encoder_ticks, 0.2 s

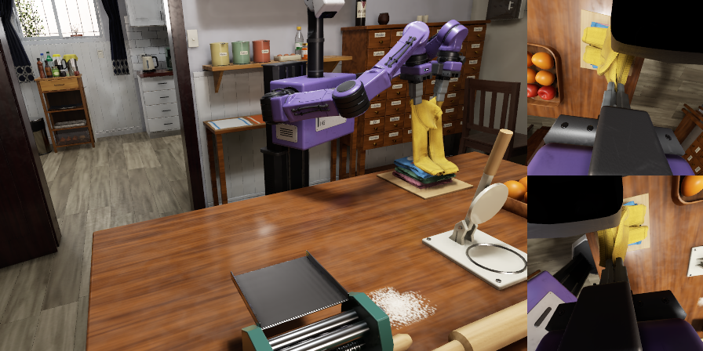R joints 97 0 118 85 36 144 142, 408 98 299, 5 12 -99, 92 -38 0, 5. L joints 126 51 81 102 -14 -125 -15, 447 192 298, -5 -12 -99, -93 38 0, 5. Torso joints 641. Base. Camera 963 -1157 531, -68 64 -35, 70 72 -5
3155,2049,3386,3010,2454,3683,3664,5,3476,2631,2973,3207,1891,625,1878,5,641,0,0,2048

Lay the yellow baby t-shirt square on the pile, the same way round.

3122,2041,3387,3058,2440,3681,3710,4,3473,2679,2969,3276,1872,645,1881,0,641,0,0,2048
